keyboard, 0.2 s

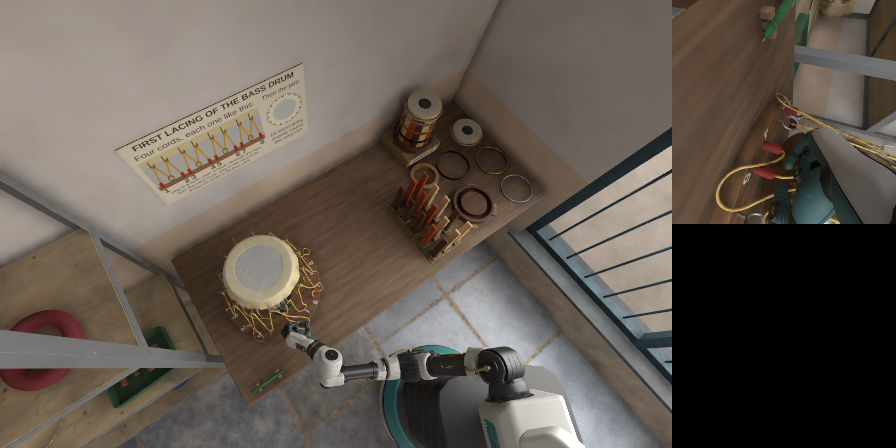R -108 1339 156, -14 50 85, -99 1 -16, 10, tips 17 29 106, 18 65 108, 7 43 74, -10 41 66, -22 39 59. Base. Camera 1405, 3 92 38, 100 -3 0

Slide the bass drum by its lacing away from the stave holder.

> a1 w6
